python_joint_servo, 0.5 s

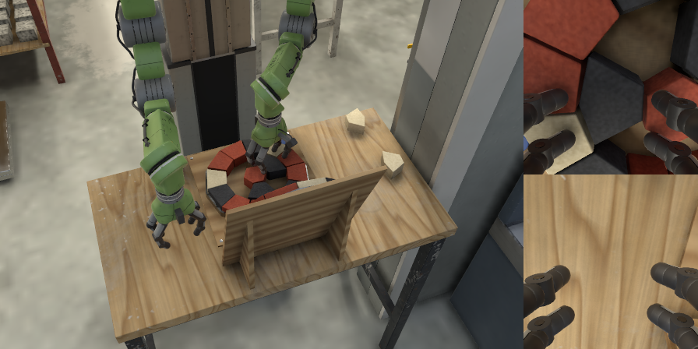R joints 7 -4 29 86 122 145 17, 469 -243 86, 0 0 -100, -15 99 0, 61, tips 18 -38 146, 18 38 146, -18 37 147, -18 -38 146. L joints -35 -37 45 96 132 131 -79, 298 49 55, 0 0 -100, 41 -91 0, 63, tips 19 38 147, 18 -40 146, -18 -37 146, -18 36 146. Torso joints 829. Base. Camera 1208 -290 1161, -60 21 -77, 33 94 0
right.servo_j([0.117, -0.066, 0.507, 1.501, 2.136, 2.527, 0.298])
right.gripper.move(0.061)
right.move_thumb(0.018, -0.038, 0.146)
right.move_index(0.018, 0.038, 0.146)
right.move_middle(-0.018, 0.037, 0.147)
right.move_ring(-0.018, -0.038, 0.146)
left.servo_j([-0.602, -0.649, 0.788, 1.672, 2.312, 2.280, -1.373])
left.gripper.move(0.063)
left.move_thumb(0.019, 0.038, 0.147)
left.move_index(0.018, -0.040, 0.146)
left.move_middle(-0.018, -0.037, 0.146)
left.move_ring(-0.018, 0.036, 0.146)
torso.move(0.829)
base.move(0.000, 0.000, 0.000)

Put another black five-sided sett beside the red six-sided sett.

right.gripper.move(0.060)
right.move_index(0.018, 0.039, 0.146)
right.move_ring(-0.018, -0.039, 0.146)
left.servo_j([-0.598, -0.667, 0.824, 1.679, 2.282, 2.326, -1.399])
left.gripper.move(0.060)
left.move_thumb(0.018, 0.038, 0.147)
left.move_index(0.018, -0.038, 0.147)
left.move_middle(-0.018, -0.038, 0.146)
left.move_ring(-0.018, 0.039, 0.147)
